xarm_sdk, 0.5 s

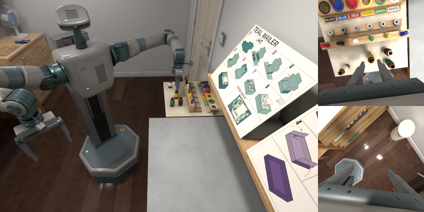R 436 -372 235, 0 0 -100, 0 -100 0, 128. L 380 489 110, 0 0 -100, 75 -67 0, 48. Base. Camera 1061 -334 856, -55 51 -66, 68 73 0
right.set_servo_cartesian([436.0, -372.4, 235.3, -179.9, 0.1, 0.0])
right.set_gripper_position(850)
left.set_servo_cartesian([379.7, 489.1, 109.9, 180.0, -0.4, 48.3])
left.set_gripper_position(317)
base.move(0.0, 0.0, 0.0)

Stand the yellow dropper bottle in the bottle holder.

right.set_servo_cartesian([435.9, -372.2, 235.4, -179.9, 0.0, 0.0])
left.set_servo_cartesian([378.7, 487.5, 83.9, 179.9, 0.0, 48.3])
base.move(-0.1, 0.1, 0.0)
